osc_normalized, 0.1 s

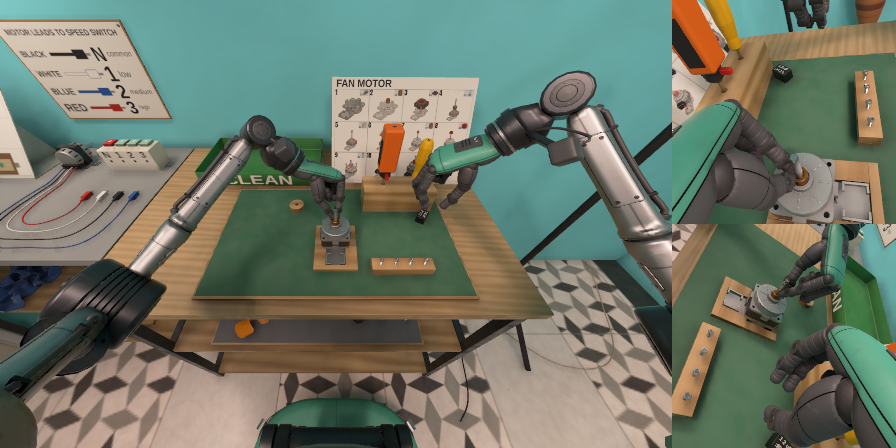R 485 -198 153, 0 0 -100, 25 97 0, 20, tips 15 29 124, 23 64 125, 6 64 125, -10 40 66, -21 39 59. L 506 3 98, -34 -20 -92, -47 88 -2, 0, tips 11 -42 123, 17 -49 125, 7 -45 65, -10 -42 58, -22 -41 53. Base. Head 0 39. Camera 148 0 454, 68 0 -74, 0 -100 0

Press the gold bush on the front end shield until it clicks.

[0.000, 0.000, 0.000, 0.000, 0.000, 0.000, 0.58, 0.000, 0.000, 0.000, 0.000, 0.000, 0.000, 0.000, 0.000, 0.000, 0.000, 0.000, 0.000, 0.000, 0.000, 0.000, 0.021, 0.010, 0.045, 0.000, 0.000, 0.000, 0.99, 0.000, 0.000, 0.000, 0.000, 0.000, 0.000, 0.000, 0.000, 0.000, 0.000, 0.000, 0.000, 0.000, 0.000, 0.000, 0.000, 0.000, 0.000, 0.000, 0.000]
